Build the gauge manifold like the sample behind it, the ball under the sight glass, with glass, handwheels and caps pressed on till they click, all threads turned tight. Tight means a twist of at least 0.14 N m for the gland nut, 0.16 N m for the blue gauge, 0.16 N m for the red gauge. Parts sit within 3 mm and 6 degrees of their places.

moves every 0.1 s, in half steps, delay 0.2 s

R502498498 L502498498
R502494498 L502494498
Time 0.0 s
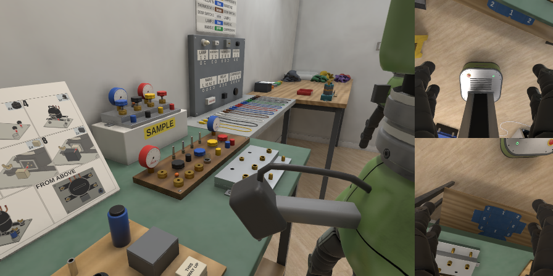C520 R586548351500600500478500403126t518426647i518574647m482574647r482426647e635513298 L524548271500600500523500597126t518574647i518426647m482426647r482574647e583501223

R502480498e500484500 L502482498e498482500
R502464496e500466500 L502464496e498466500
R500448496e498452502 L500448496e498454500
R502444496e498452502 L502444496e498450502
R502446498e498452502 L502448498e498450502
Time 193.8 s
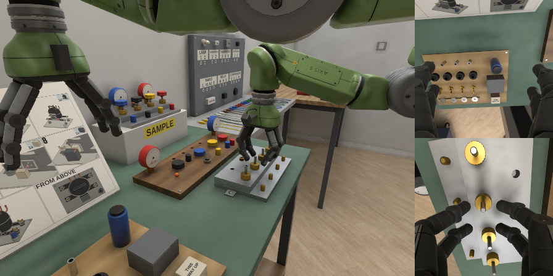C520 R536570400500600500422500563034t518475647i518525647m482525647r482475647e608521375 L446532336500600500560500580126t518574647i518426647m482426647r482574647e517486309

R500504502500478500500
R500504502500478500500
R498504502500478500500
R498508500500480500500
R500514500500486500500
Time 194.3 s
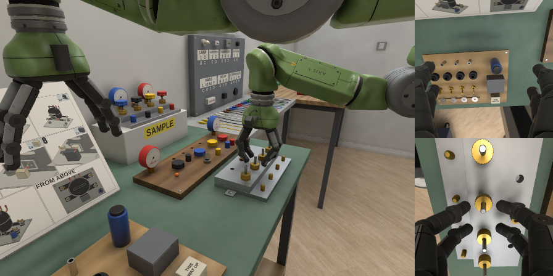C520 R536571400500600500414500550034t518475647i518525647m482525647r482475647e608521375 L446532336500600500560500580126t518574647i518426647m482426647r482574647e517486309

R502514500500492502500t500506500i500494500m500494500r500506500
R502508500t500512500i500489500m500489500r500512500
R502502500t500512500i500488500m500488500r500512500
R502500500500500500500t500511496i500484494m500484494r500516494
Rt500527484i500462476m500465477r500535477
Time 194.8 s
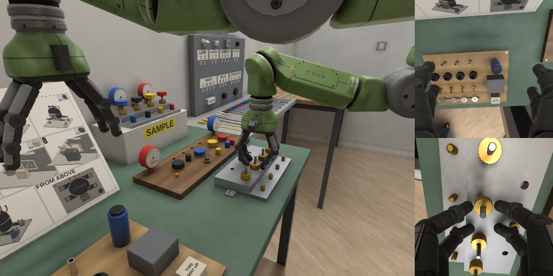C520 R535573400500600499409500541023t518480647i518520647m482520647r482480647e608521375 L446532336500600500560500580126t518574647i518426647m482426647r482574647e517486309

Rt500540471i500447454m500455459r500545459
Rt500541470i500446453m500460463r500540463
Rt501541469i500446452r500540463
hold
Rt500523488i500466482m500476485r500524485
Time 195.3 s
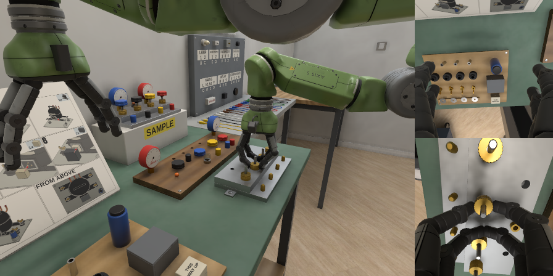C520 R536574401500600499409500541017t518484645i518517645m482504640r482496640e608522375 L446532336500600500560500580126t518574647i518426647m482426647r482574647e517486309

R498496496t499499500i500499500m500499500r500501500
Rt499499500i500501500m500501500r500499500
Rt500499501i500501500
Rt500499500i500501500m500501499r500499499
Rt500499500i500501500m500501500r500499500
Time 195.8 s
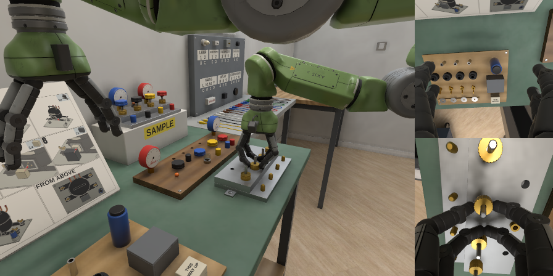C520 R535574400500600500409500541022t518481646i518519646m482506641r482494642e608521375 L447532336500600500560500580126t518574647i518426647m482426647r482574647e517486309

Rt501495500i500505500m500510503r500490503
Rt501493500i500505500m500513504r500487504
Rt501496500m500513504r500487504
Rm500509503r500491502
R504498498500516500500t500501500m500506502r500494501
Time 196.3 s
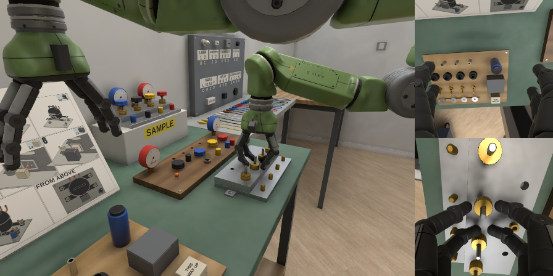C520 R535574400500600499409500541032t518476646i518523646m482515643r482485644e608521375 L446532336500600500560500580126t518574647i518426647m482426647r482574647e517486309

R508498497500544500500r500497501
R508498495500550500500t500504500i500495500m500495500r500505501
R506500496t500510500i500489500m500489500r500511500
R504500498500508500500t500511500i500488500m500488500r500512500
Rt500510500i500495500m500495500r500505500
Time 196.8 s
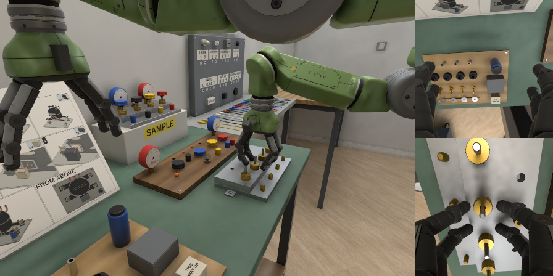C520 R536573400500600500420500560032t519476646i518524646m482523646r482477646e608522375 L446532336500600500560500580126t518574647i518426647m482426647r482574647e517486309

Rt500501500
Rt500518492i500472487m500477488r500523488
Rt500534479i500452466m500457468r500543468
Rt500543468i500444449m500453455r500547455
Rt500542469i500445451m500457460r500543460
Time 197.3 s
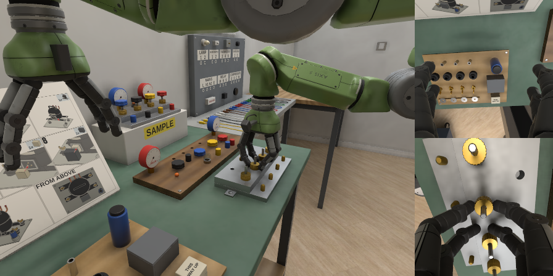C520 R536573399500600500422500563019t519482647i518518647m482509644r482491644e609522375 L447532336500600500560500580126t518574647i518426647m482426647r482574647e517486309

Rt500543468i500443449m500456458r500544458
R500498500500502500500i500443447
R502498500500514500500r500544457
R504498498500526500500
R504500498500522500500
hold
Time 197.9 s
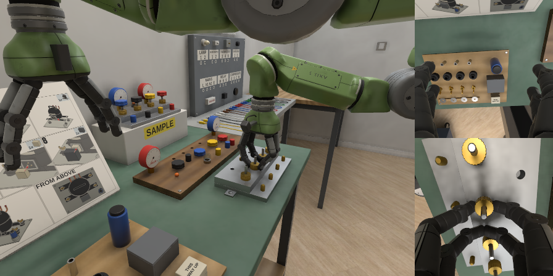C520 R537574399500600500424500565017t519484646i518517646m482504641r482496642e609522375 L447532336500600500560500580126t518574647i518426647m482426647r482574647e517486309

R502498500500504502500
hold
hold
Rt501535479i500451465m500463471r500537471
R502496502t500513494i500480492m500485492r500515492
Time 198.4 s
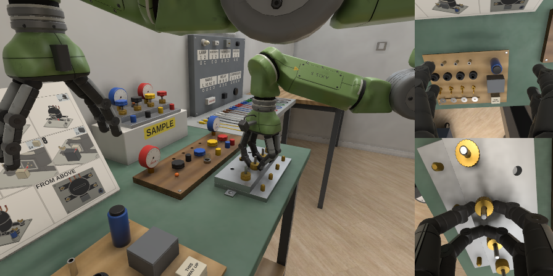C520 R537574399499600500430500572017t518484646i518517646m482504641r482496642e610522374 L446532336500600500560500580126t518574647i518426647m482426647r482574647e517486309

Rt500499500i500500501m500499500r500501500
Rt500499500i500501500m500501500r500499500
R502498500t500499500i500502500
Rt500500499i500502499m500501499r500499499
Rt500496499i500505499m500507500r500493500
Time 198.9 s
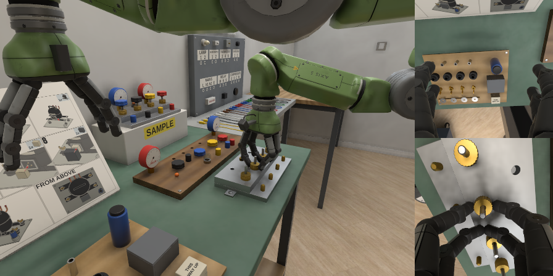C520 R537573399499600500431500572023t517480646i518519647m482507643r482493643e609522375 L446532336500600500560500580126t518574647i518426647m482426647r482574647e517486309

Rt501493500i500506500m500513503r500487503
Ri500504500m500514503r500486503
Rt501498501m500511503r500489503
R502496498t500502501i500497500m500503502r500497502
R502476498t500504500
R502450500t500501500i500499500m500499500r500501500
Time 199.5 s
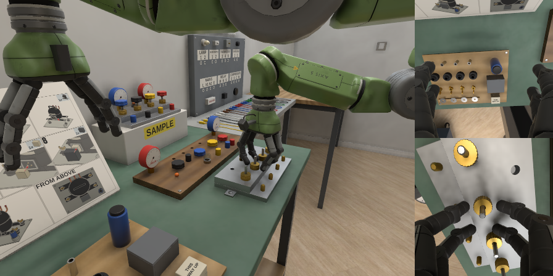C520 R537573399499600500431500572035t518474646i518525646m482521645r482479645e609522375 L446532336500600500560500580126t518574647i518426647m482426647r482574647e517486309

R498426508t500510497i500487496m500486496r500514496
R489422517500498498500t500502500i500499500m500499500r500501500
R467448542500496498500t500507498i500490497m500491497r500509497e446472523 Le498502502
R450484567500494500500t500497501i500505502m500507502r500494502
R439516582500492500500
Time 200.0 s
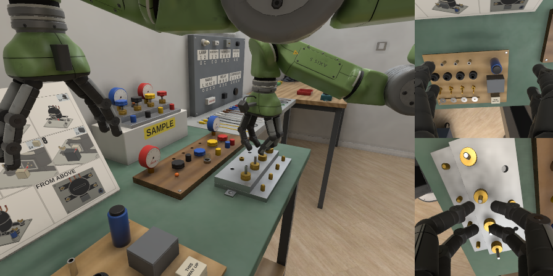C520 R536560401499600500431500572018t518482645i518516645m482514645r482485645e606519376 L447532336500600500560500580126t518574647i518426647m482426647r482574647e517486309

R439534584500492500500m500507502
R441542582502492500500
R445542577502492502500
R454536561
R467530544502496502500
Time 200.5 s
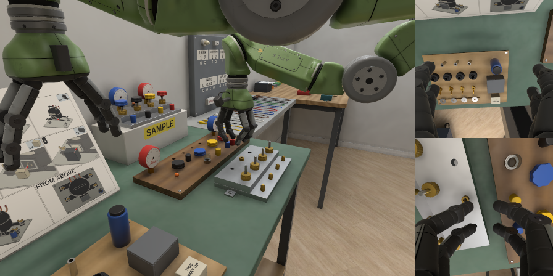C520 R521564420501600499426501568025t518479646i518521647m482521647r482480647e588515386 L446532336500600500560500580126t518574647i518426647m482426647r482574647e517487309

R485518523502498502500
hold
hold
hold
R502508500
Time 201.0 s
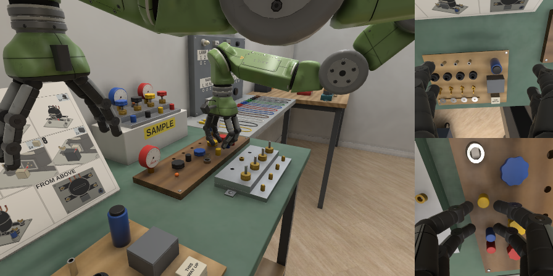C520 R513570430500600499424501565026t518479646i518521647m482521647r482480647e580512392 L446532336500600500560500580126t518574647i518426647m482426647r482574647e517487309

R502518500
R502522502
R500518500t500502500i500497500m500497500r500503500
R502510500t500504500i500495500m500495500r500505500
R502504498t500504500i500495500m500495500r500506500
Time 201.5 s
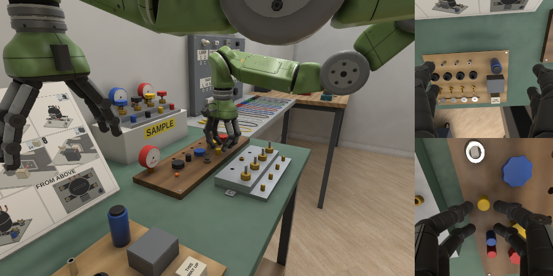C520 R513573430500600500424500565026t518479646i518521647m482521647r482480647e581513392 L446532336500600500560500580126t518574647i518426647m482426647r482574647e517487309

Rt500504500i500495500m500495500r500506500
Rt500504500i500495500m500495500r500506500
Rt500504500i500495500m500495500r500506500
Rt500499500i500500499m500495500r500506500
Ri500500499m500495500r500506500
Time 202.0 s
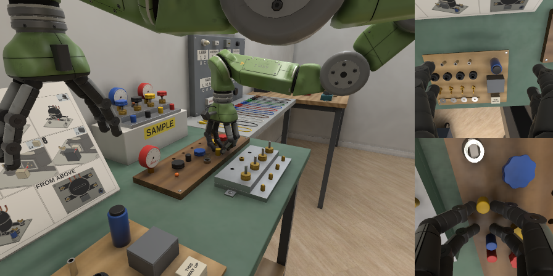C520 R513575430500600500424500565015t518484647i518515647m482514647r482487647e581513392 L447532336500600500560500580126t518574647i518426647m482426647r482574647e517487309

R502500500m500495500r500506500
Rm500495500
Rt500503499i500497499m500497498r500504498
Rt500508498i500490497m500491496r500510495
Rt500511496i500484494m500485492r500516491
